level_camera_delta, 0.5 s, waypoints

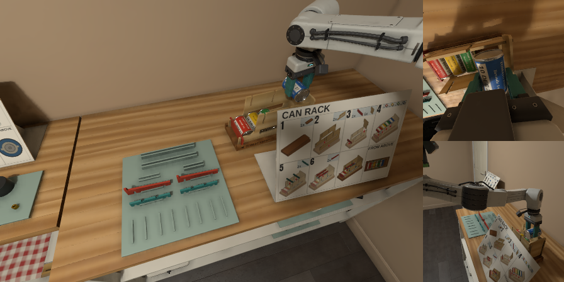R 296 407 549, 13 99 4, 94 -13 31, 54. Base. Camera 606, 0 79 62, 100 0 0

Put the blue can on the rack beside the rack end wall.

R499579500501500499488 B500500500
